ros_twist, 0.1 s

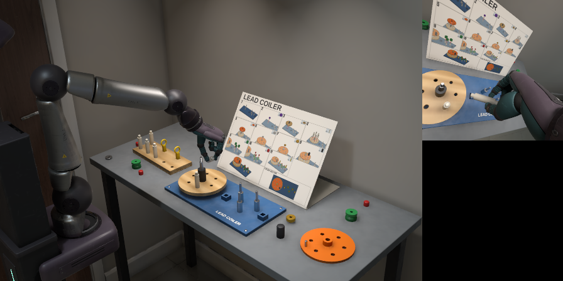R 467 -163 986, -2 3 -100, 89 -45 -3, 4, tips 16 33 124, 16 60 126, 7 44 64, -10 42 57, -22 42 52. Base. Camera -463 -1225 1733, 59 68 -44, 74 -68 -5

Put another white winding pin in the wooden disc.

twist: {linear: {x: 0.032, y: 0.120, z: 0.044}, angular: {x: -0.59, y: 0.29, z: 0.26}}
gripper: {position: 0.000}
thumb: {thumb_x: 0.001, thumb_y: -0.014, thumb_z: 0.005}
index: {index_x: 0.000, index_y: 0.010, index_z: 0.006}
middle: {middle_x: 0.000, middle_y: 0.000, middle_z: 0.000}
ring: {ring_x: 0.000, ring_y: 0.000, ring_z: 0.000}
little: {little_x: 0.000, little_y: 0.000, little_z: 0.000}
cmd_vel: {linear: {x: 0.000, y: 0.000}, angular: {z: 0.00}}
